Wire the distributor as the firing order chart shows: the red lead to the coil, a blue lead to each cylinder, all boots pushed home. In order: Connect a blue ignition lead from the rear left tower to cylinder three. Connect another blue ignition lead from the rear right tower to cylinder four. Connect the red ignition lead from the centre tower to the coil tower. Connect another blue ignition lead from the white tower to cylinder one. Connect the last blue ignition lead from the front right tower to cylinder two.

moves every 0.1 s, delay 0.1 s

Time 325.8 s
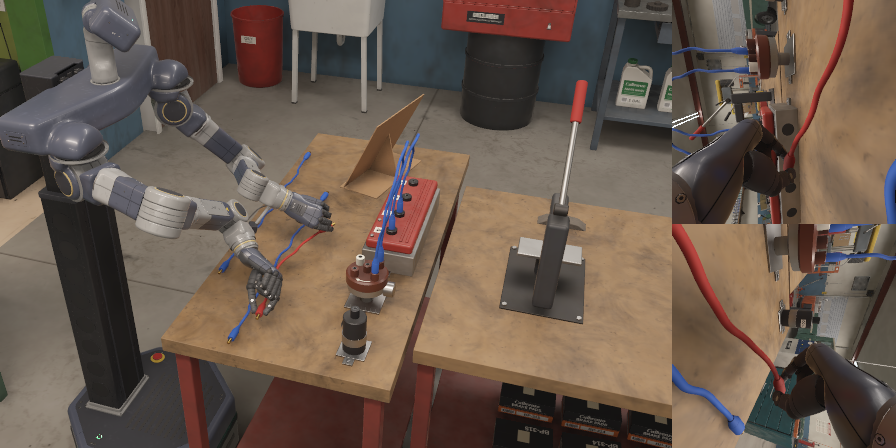C532 R460762576487569429597493476003t516535624i517561625m507545562r489543556l478542551e413690559 L498763664558568545430513570004t515467624i516441625m507455563r490458556l478458551e435755732

R504467497511501491500 L501468496482498499500
R504467496511501490500 L501468496481498499500
R504468496511502490500 L501469495481498498500
R506471496511502491500e477488487 L501472494482497498500
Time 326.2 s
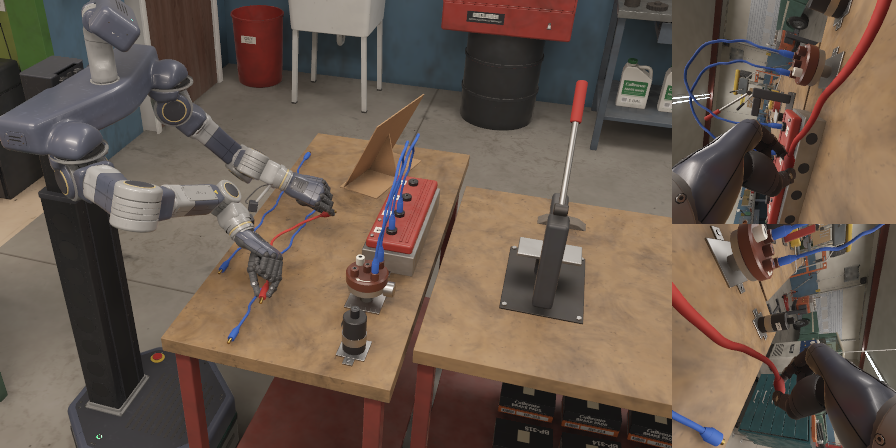C532 R462750575496580440595485472003t516534624i517561625m507545562r489543556l478542551e402682551 L498751661558577528428531563004t515467624i516441625m507455563r490458556l478458551e435755731

R508477496511503491500e480492489 L502477492483495499500
R510482495511504491500 L503482490483493500500
R512486494511504492500 L504486488484492500500
R512487494511505492500 L504487487484491500500
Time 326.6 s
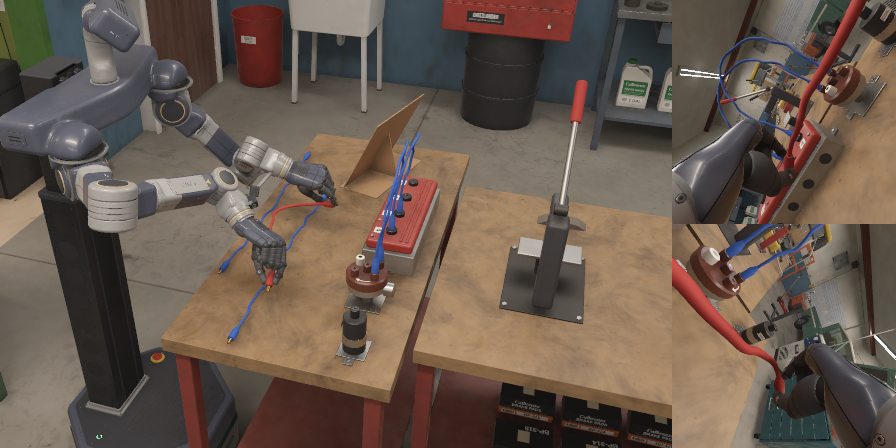C532 R467742573504589455591478464003t516534624i517561625m507545562r489543556l478542551e394681547 L500743656556582513423545546004t515467624i516441625m507455563r490458556l478458551e437756726

R512488494511505492500 L504488487484491501500e508496484
R512488494511504491500 L504489487484491501500e508495485
R512487494511504491500 L504488487484490500500
R511487494511505492500 L503488487484490500500
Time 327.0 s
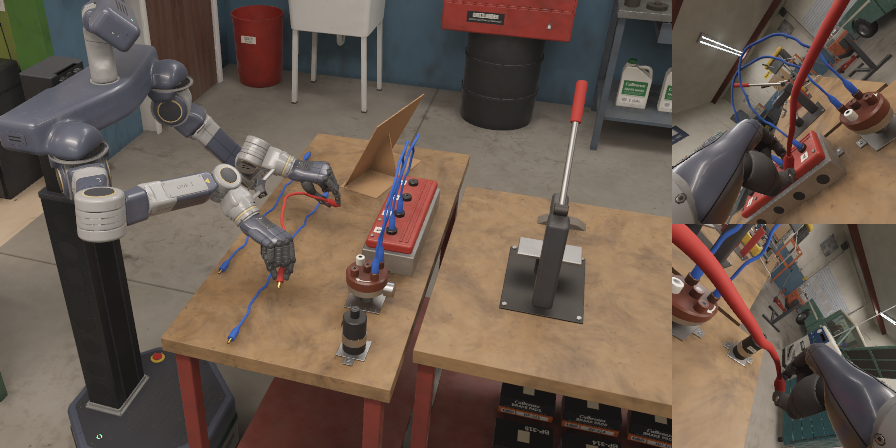C532 R474737571513594470585473454003t516535624i517561625m507545562r489543556l478542551e389684543 L502738650554584500418552522004t515467624i516441625m507455563r490458556l478458551e440754719

R511488495512505492500e493506496 L503489487484491500500
R512488495512505491500 L504489488484491500500
R512488495511504491500 L504488488484491500500
R512488494511504492500 L503489487484491500500
